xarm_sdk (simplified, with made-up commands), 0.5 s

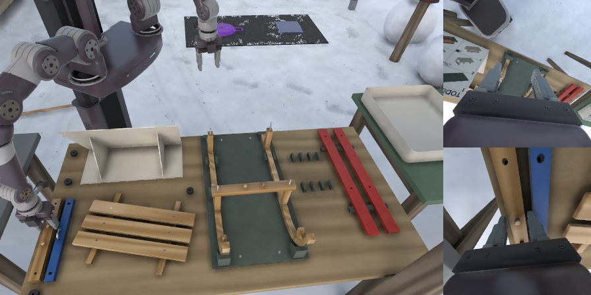R 80 -599 31, -1 0 -100, 85 52 -1, 43. L 372 136 351, 1 0 -100, 72 69 1, 64. Base. Camera 813 -803 994, -24 63 -74, 92 40 3
right.set_servo_cartesian([80.0, -598.8, 31.0, -179.7, -0.4, 121.3])
right.set_gripper_position(391)
left.set_servo_cartesian([372.5, 135.7, 350.7, 179.4, 0.3, 133.8])
left.set_gripper_position(577)
base.move(0.0, 0.0, 0.0)

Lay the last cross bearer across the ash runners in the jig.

right.set_servo_cartesian([79.7, -598.4, 15.8, -179.6, -0.2, 121.3])
left.set_servo_cartesian([372.5, 135.8, 350.6, 179.3, 0.3, 133.8])
base.move(0.1, 0.1, 0.0)
